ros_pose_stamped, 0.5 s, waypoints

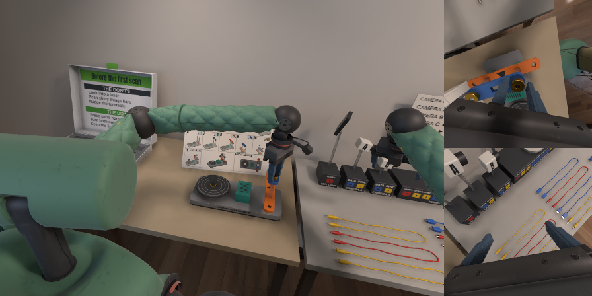R 653 -711 255, 32 -35 -88, -53 -84 14, 110. L 598 -329 189, -1 0 -100, -85 52 1, 35. Base. Camera -105 -267 679, 85 16 -50, 21 -98 6
right_pose: {position: {x: 0.6527, y: -0.7107, z: 0.2546}, orientation: {x: 0.936, y: -0.253, z: 0.207, w: 0.130}}
right_gripper: {position: 0.1100}
left_pose: {position: {x: 0.5981, y: -0.3291, z: 0.1895}, orientation: {x: 0.488, y: -0.873, z: -0.002, w: 0.002}}
left_gripper: {position: 0.0347}
base: {forward: 0.0000, left: 0.0000, turn_left: 0.000}

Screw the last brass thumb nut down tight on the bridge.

right_pose: {position: {x: 0.6528, y: -0.7108, z: 0.2546}, orientation: {x: 0.936, y: -0.253, z: 0.207, w: 0.130}}
left_pose: {position: {x: 0.5977, y: -0.3294, z: 0.1889}, orientation: {x: 0.870, y: -0.492, z: 0.001, w: -0.001}}
